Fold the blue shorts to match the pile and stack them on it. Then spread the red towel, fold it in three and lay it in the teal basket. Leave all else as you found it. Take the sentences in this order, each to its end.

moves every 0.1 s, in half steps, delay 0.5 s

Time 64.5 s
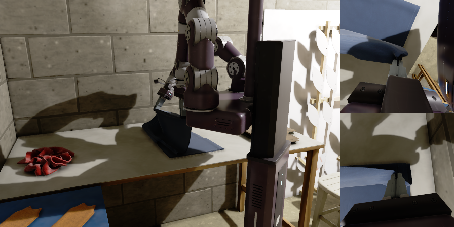C516 R477608656449582473454500589005e536508636 L513590564500600500547500411005e521471533

R478496496 L478498493 B491490502
R478496496 L475500493 B490489502
R477496497502502501500 L474500495499502502500 B490489502
R474498497 L471498495 B489489503
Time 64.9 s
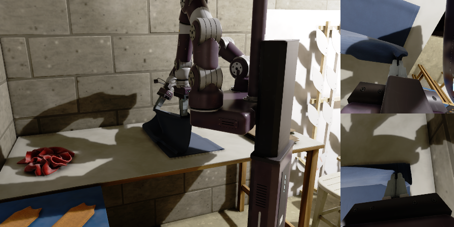C516 R477608656449582473454500589005e538509636 L513590564501600500546500411005e523471533

R472498496 L469498494 B489488503
R472498493500502500500 L469498494 B488488503
R474496495 L471498492500502500500 B488488503
R472496496 L469498494 B488487503
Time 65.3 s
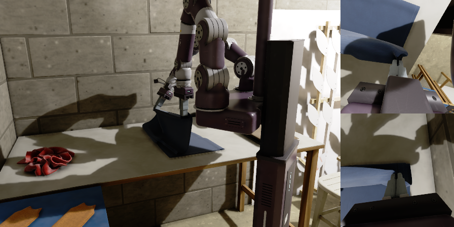C516 R477608656449582473453500589005e541511636 L513590564500600500546500411005e526471534

R471496495 L468498492 B488487503
R470498497 L468498495 B488487503
R472498496502502501500 L469498494 B488487502
R472498493 L469498494502502501500 B488487502
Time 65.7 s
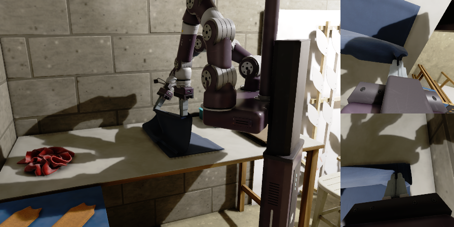C516 R477608656449582473454500589005e544513636 L513590564500600500546499411005e530472535

R472496496499502502500 L469498494 B488488503
R474498495 L469498494 B489488503
R474498495500502500500 L471498492 B489488503
R474498497 L471500495 B489489503
